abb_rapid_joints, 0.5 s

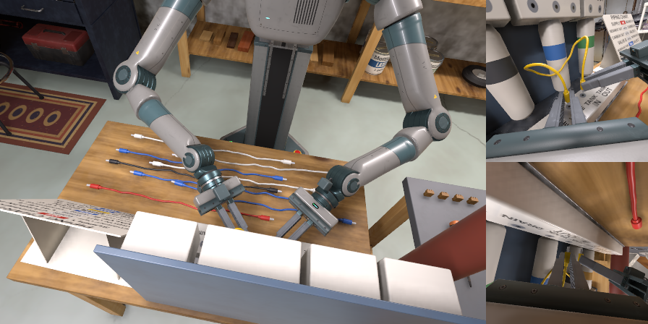R joints 43 32 -67 92 -163 19 36, 738 -17 94, 69 64 -33, -68 73 0, 14. L joints 40 34 -63 94 -164 20 36, 740 55 93, 73 -60 -33, -64 -77 0, 14. Torso joints 739. Base. Camera 1005 -24 800, -59 -5 -80, -17 98 6
T_ROB_R: MoveAbsJ [43.0,31.7,-67.4,92.2,-162.5,18.6,35.8], vmax, fine, tool0;
T_ROB_R: g_MoveTo 13.6;
T_ROB_L: MoveAbsJ [40.1,34.1,-63.4,94.2,-163.8,20.1,36.3], vmax, fine, tool0;
T_ROB_L: g_MoveTo 13.5;
Set_torso [739.2];
Set_base [0.0,0.0,0.0];

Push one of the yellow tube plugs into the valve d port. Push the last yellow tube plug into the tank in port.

T_ROB_R: MoveAbsJ [40.9,30.3,-65.4,89.8,-160.1,17.1,31.0], vmax, fine, tool0;
T_ROB_R: g_MoveTo 0.0;
T_ROB_L: MoveAbsJ [37.4,32.6,-61.0,91.8,-162.5,18.2,31.8], vmax, fine, tool0;
T_ROB_L: g_MoveTo 0.5;
Set_base [0.1,0.0,0.0];
